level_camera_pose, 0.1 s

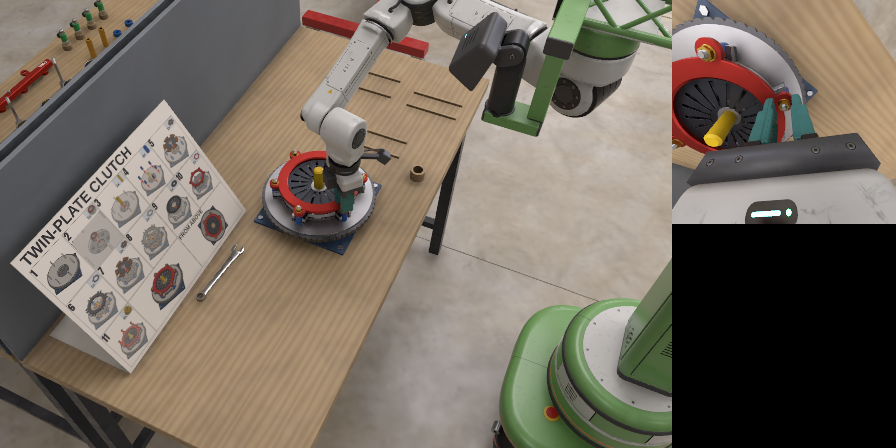R 21 1142 961, 0 100 0, 39 0 -92, 23. Base. Camera 1250, 0 79 62, 100 0 0
R505785490500600500539500408023 B500500500

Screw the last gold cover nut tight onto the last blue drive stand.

R505785490500600500544500410000
